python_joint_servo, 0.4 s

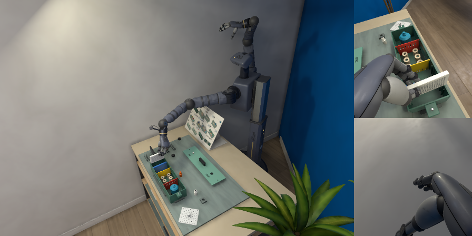R joints 163 12 -53 73 87 -104 36, 221 9 826, 68 7 -73, 59 54 60, 96, tips 15 -12 123, 21 106 124, 4 106 125, -13 107 122, -28 104 102. L joints 83 35 95 54 -113 -55 87, 301 868 159, 23 37 -90, 92 -39 7, 4, tips 14 -36 124, 24 -55 126, 4 -56 125, -10 -43 56, -22 -42 51. Torso joints 693. Base. Camera -627 1666 1219, 56 -63 -53, -78 -62 -10
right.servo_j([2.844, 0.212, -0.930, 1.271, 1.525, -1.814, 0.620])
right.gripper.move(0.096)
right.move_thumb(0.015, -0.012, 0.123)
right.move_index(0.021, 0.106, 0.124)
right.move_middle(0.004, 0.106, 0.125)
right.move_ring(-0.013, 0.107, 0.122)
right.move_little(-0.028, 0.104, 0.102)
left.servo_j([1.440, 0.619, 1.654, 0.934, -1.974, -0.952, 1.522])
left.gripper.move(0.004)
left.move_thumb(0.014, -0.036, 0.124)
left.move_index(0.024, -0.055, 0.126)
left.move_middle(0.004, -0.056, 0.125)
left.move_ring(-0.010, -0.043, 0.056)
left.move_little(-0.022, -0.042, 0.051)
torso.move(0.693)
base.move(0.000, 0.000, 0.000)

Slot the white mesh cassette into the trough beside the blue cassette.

right.servo_j([2.844, 0.211, -0.930, 1.271, 1.525, -1.814, 0.620])
left.servo_j([1.412, 0.582, 1.682, 1.001, -1.931, -0.860, 1.481])
left.gripper.move(0.000)
left.move_thumb(0.018, -0.064, 0.112)
left.move_index(0.020, -0.037, 0.117)
left.move_middle(0.005, -0.042, 0.118)
left.move_ring(-0.010, -0.043, 0.055)
